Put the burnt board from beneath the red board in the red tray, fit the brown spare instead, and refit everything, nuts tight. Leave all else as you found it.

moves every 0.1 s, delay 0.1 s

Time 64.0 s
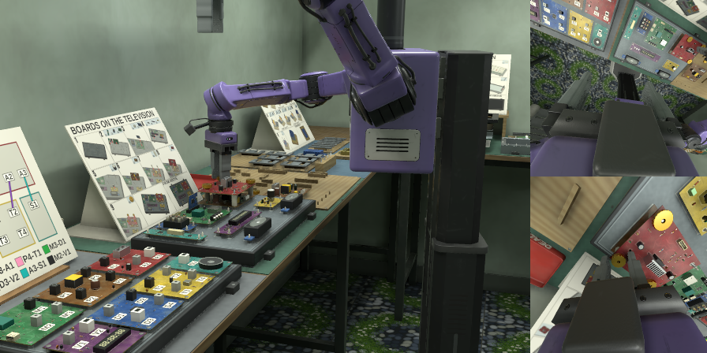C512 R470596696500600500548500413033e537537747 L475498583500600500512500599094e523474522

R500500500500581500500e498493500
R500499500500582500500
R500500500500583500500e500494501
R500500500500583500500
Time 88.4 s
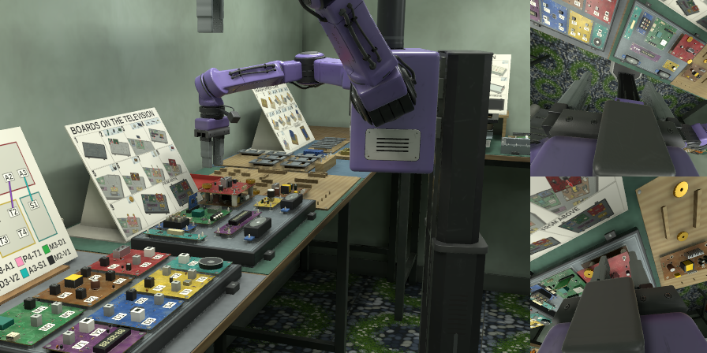C512 R464587694500600501557500582037e531522744 L475498584500600500512500599094e523474522

R497506450500509500500
R498511469
R499510485
hold
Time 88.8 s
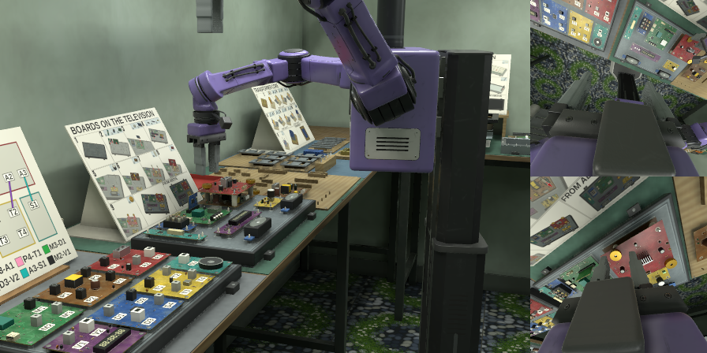C512 R463588676500600501566499575037e520521735 L474498583500600500512500599094e523474522

hold
hold
hold
R501506500
R501513499
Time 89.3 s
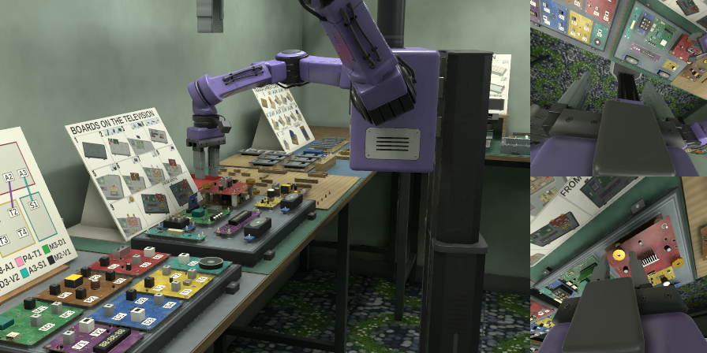C512 R463590674500600501566500575037e519521734 L475498583500600500512500599094e523474522

R501519499
R501519499e499512500
R500514499e500510500
R500508500499500500463e500508501
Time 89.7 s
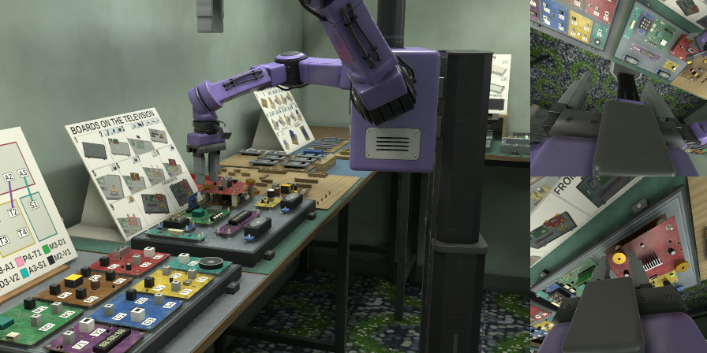C512 R463594674500600500566500575037e519523734 L475498583500600500512500599094e523474522

Re501502500
hold
hold
R500500499500498500500
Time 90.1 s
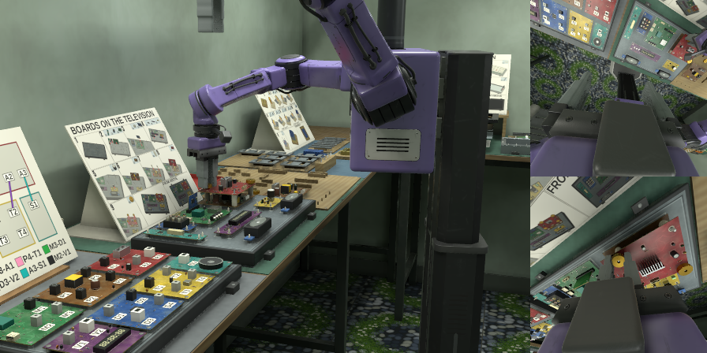C512 R463596674500600500566500575021e519525734 L475497584500600500512500599094e523474522

R500500499500485500500
R500500499500469500500e502507501
R500500499500449500500
R499500499500434500500e502512502
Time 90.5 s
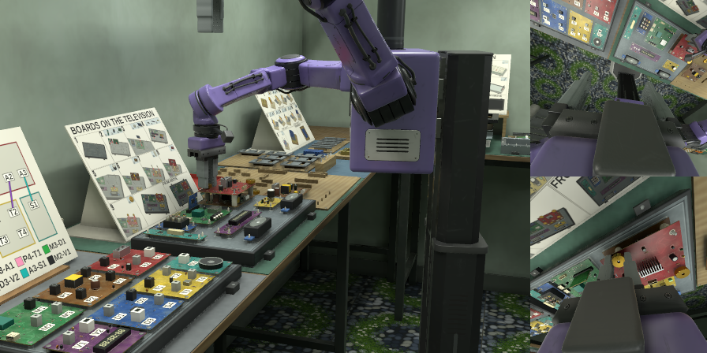C512 R463596674500600500557500582021e519525734 L475497584500600500512500599094e523474522

R499500499500425500500
R499500499500420500500e502515501
R499500499500419500500
R499500498500419500500e502517500
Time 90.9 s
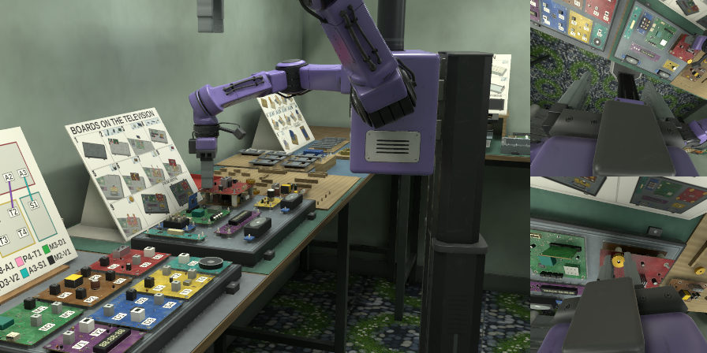C512 R463596674500600500487500599021e520528735 L475497584500600500512500599094e523474523

R499500498500419500500
R499500498499419500500e502515500
R500500497499419500500
R500500497499419500500e502515499
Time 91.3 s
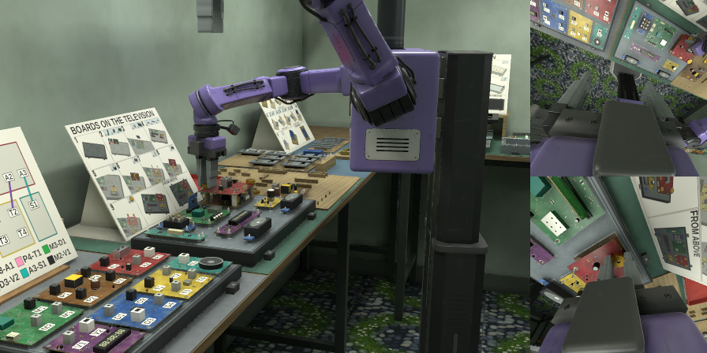C512 R463596674500600501416500554021e520533735 L475497584500600500512500599094e523474522

R500500497499419500500
R500500497500419500500e502514499
R501500497500419499500
R501500497500419499500e502515498
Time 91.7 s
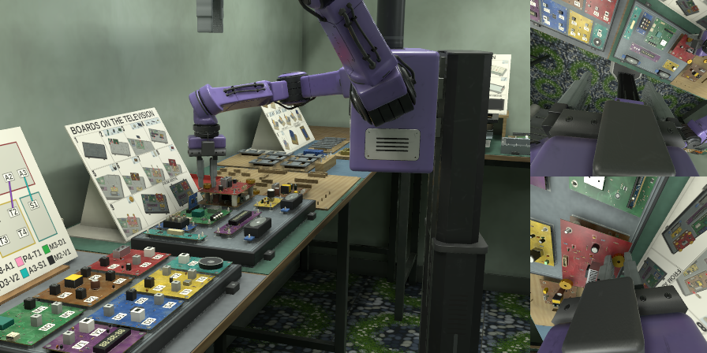C512 R463596674500600500404500471021e521537735 L475497584500600500512500599094e523474522

R501500497500418499500
R501500497499418499500e502516497
R502500497499419499500
R502500498500419499500e502515497
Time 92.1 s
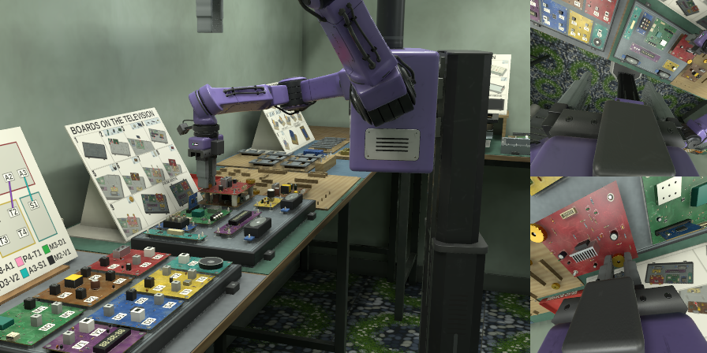C512 R463596674500600500461500408021e521541734 L474498584500600500512500599094e523474522

R502500498500419499500
R502500498500420499500e502515496
R502500498500428500500
R502500499500439500500
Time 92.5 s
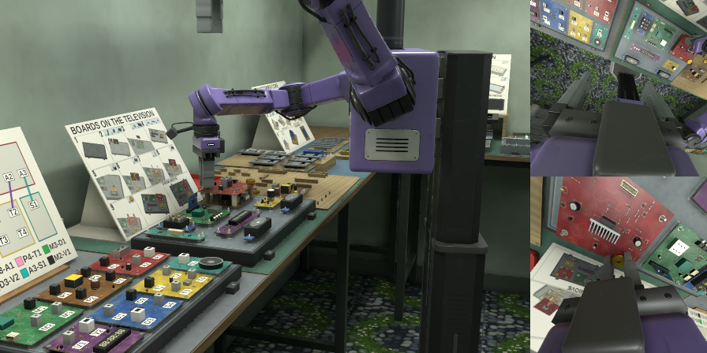C512 R463596674500600500545500411021e522545733 L474498583500600500512500599094e523474522

R501500499500459500500
R501500499500477500500
hold
hold
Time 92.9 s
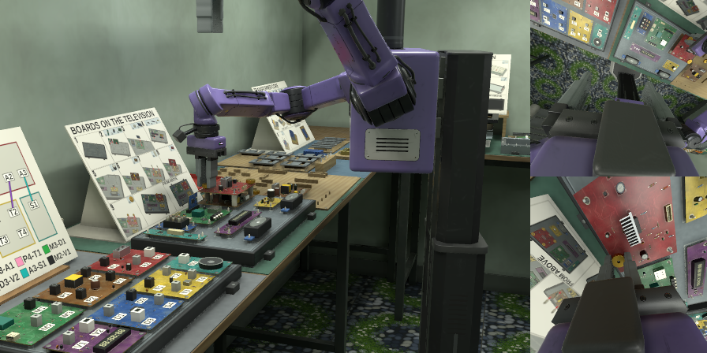C512 R463596674500600500584501446021e522547733 L475498583500600500512500599094e523474522

hold
hold
R501500499500500499512
hold
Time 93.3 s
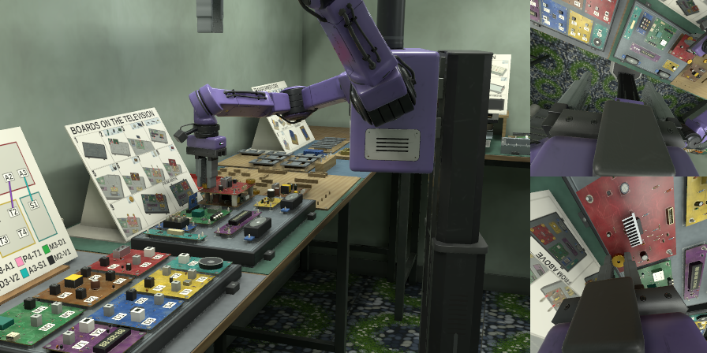C512 R463596674500600500585501448021e522547733 L475498583500600500512500599094e523474522

R501500500500500500500
hold
R500500501500508500500e501502500
R500500500500523500500
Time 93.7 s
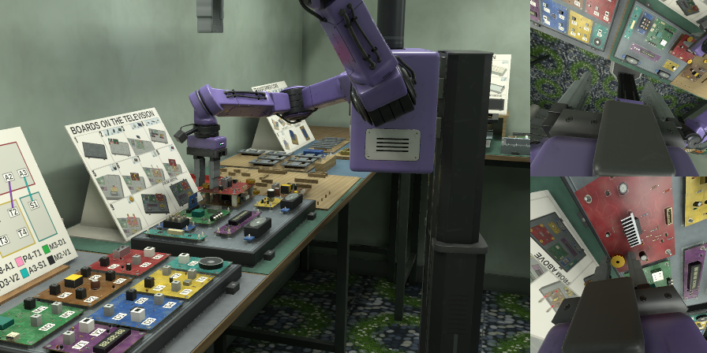C512 R463596674500600500585500448033e522547733 L475498583500600500512500599094e523474522

R500500500500543500500e499496501
R500500500500561500500
R500500500500573500500e499488504
R500500500500579500500e498488503
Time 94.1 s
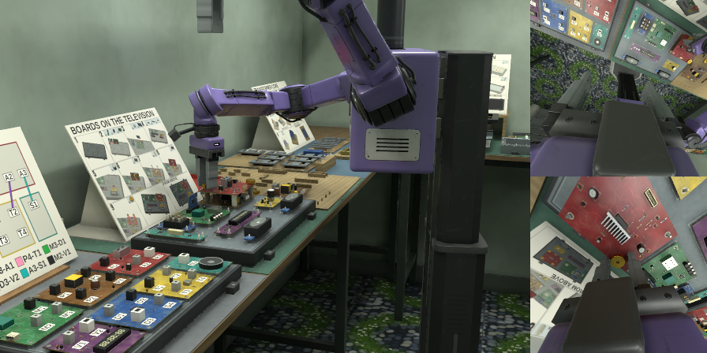C512 R463596674500600500554500416033e522546733 L475498583500600500512500599094e523474522

R500500500500582500500
R500499500500583500500e498488502
R500499500500583500500
R500499500500583500500e499489502
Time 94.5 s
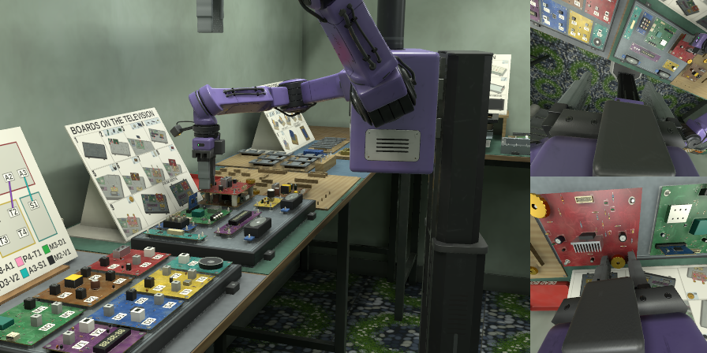C512 R463596674500600500469500405033e521542734 L475497583500600500512500599094e523474522

R500500500500583500500
R501500500500583500500e498488501
R500500500500583500500
R500500500500583500500e498487501
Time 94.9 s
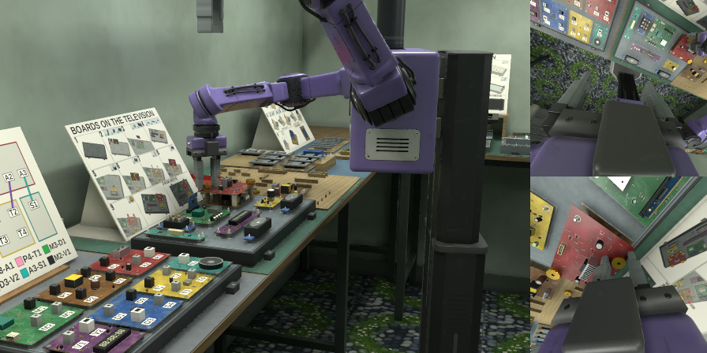C512 R463596674500600500406500465033e521538734 L475498583500600500512500599094e523474522

R500500500500583500500e498489500
R500500500500583500500
R500499500500582500500e498486500
R500500500500583500500e498486500
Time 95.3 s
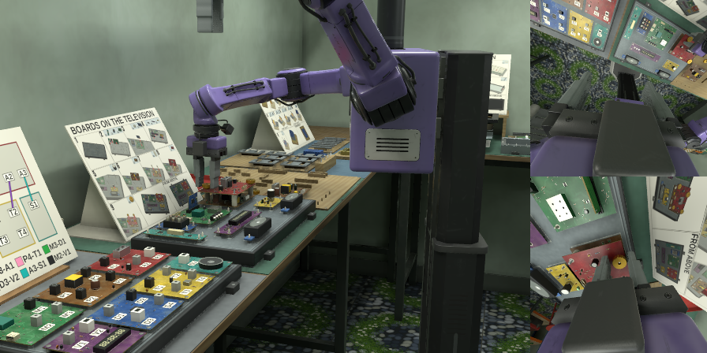C512 R463596674500600500414500551033e520534735 L475497583500600500512500599094e523474522

R500499500500583500500
R500500500500583500500e498487499
R500499500500583500500
R500500500500583500500e498487499
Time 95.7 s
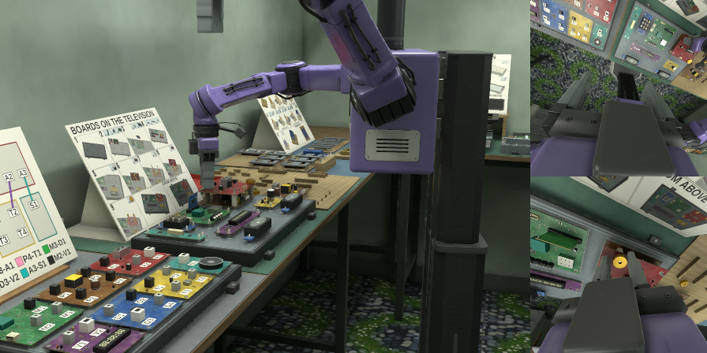C512 R463596674500600500486500599033e520529734 L475497583500600500512500599094e523474522

R501500500499583500500e499488499
R501500500499582500500
R501500500499577500500e500488500
R500499500500569500500
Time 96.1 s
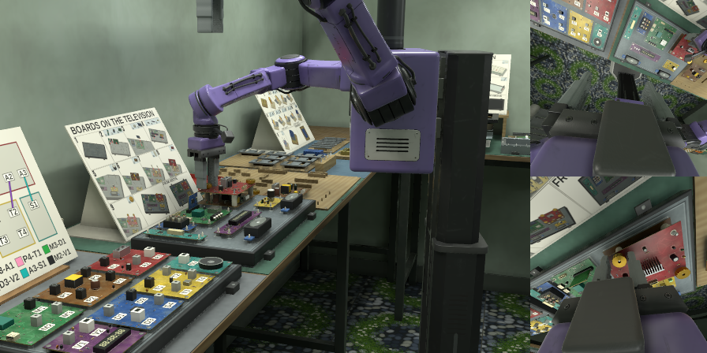C512 R463596674500600500569500573033e519525734 L475498583500600500512500599094e523474522

R500499500500552500500
R500500500500532500500
R500500500500515500467
R500500500
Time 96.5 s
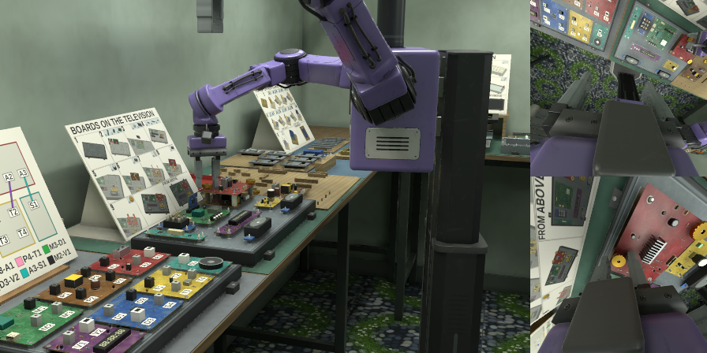C512 R463596674500600500597500526033e519521733 L475498583500600500512500599094e523474522

hold
hold
R500500500500491500500e500505500
R500500500500476500500
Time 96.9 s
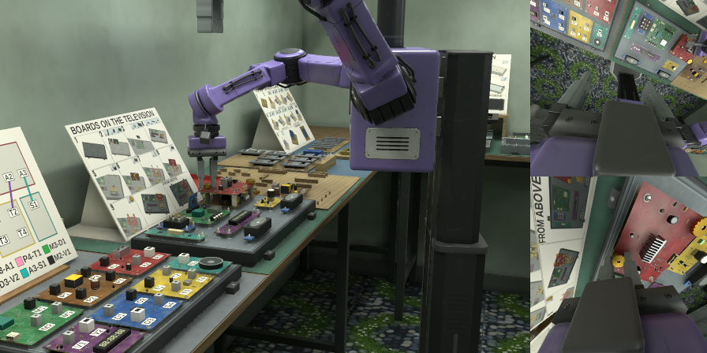C512 R463596674500600500597500524021e519521733 L475498583500600500512500599094e523474522

R500500500500457500500e502512503
R500500500500439500500
R500500500500427500500e501513502
R499500500500421500500e502514502
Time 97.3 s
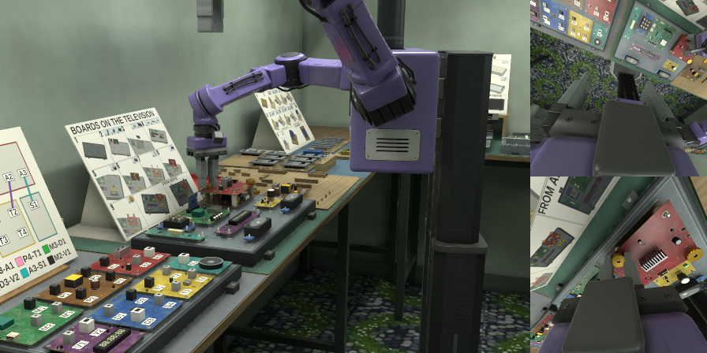C512 R463596674500600500576500565021e519523734 L475497584500600500512500599094e523474522

R499500500500418500500
R499500499500417500500e502517501
R499500499500417500500
R499500499500417500500e502515501
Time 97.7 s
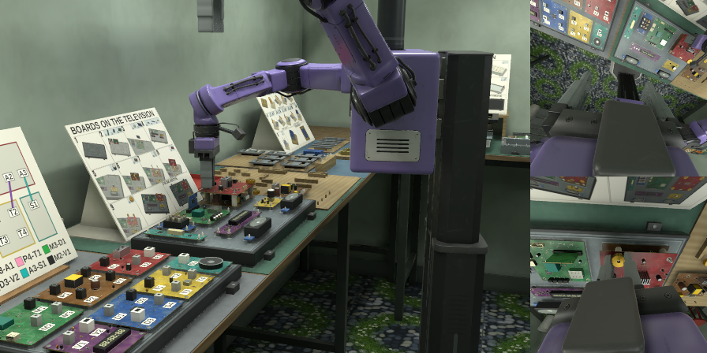C512 R463596674500600500499500600021e520527735 L475497584500600500512500599094e523474522

R499500498500417500500
R499500498500417500500e502516500
R499500497500417500500
R499500497499417500500e502517499
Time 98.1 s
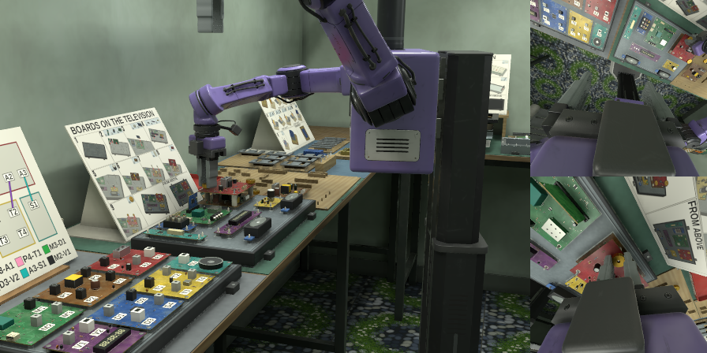C512 R463596675500600501421500562021e520531735 L475497584500600500512500599094e523474522

R500500497499417500500
R500500496499417500500e502515499
R500500496499417500500e501514498
R501500496500417499500e501516497
